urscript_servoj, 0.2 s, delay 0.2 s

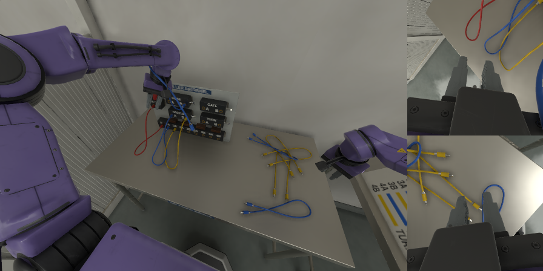R joints 135 53 39 105 71 85 -117, 534 -333 222, 19 -20 -96, -71 -70 0, 25. L joints 154 27 18 87 -21 -109 87, 512 393 372, -10 44 -89, 55 -72 -42, 25. Torso joints 825. Base. Head 20 46. Camera 126 28 692, 65 24 -72, 34 -94 0
servoj([2.3619, 0.9245, 0.6868, 1.8363, 1.2406, 1.4896, -2.0490]) # right
rq_move(187) # right
servoj([2.6948, 0.4759, 0.3127, 1.5131, -0.3705, -1.8974, 1.5258]) # left
rq_move(188) # left
set_torso([0.825])
set_base([0.000, 0.000, 0.0000])
set_head([0.3485, 0.8011])

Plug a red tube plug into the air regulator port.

servoj([2.3631, 0.9247, 0.6870, 1.8360, 1.2413, 1.4906, -2.0503]) # right
servoj([2.6863, 0.3444, 0.3635, 1.6494, -0.3385, -1.7056, 1.8009]) # left
set_base([0.000, 0.000, -0.0004])
set_head([0.3462, 0.8020])
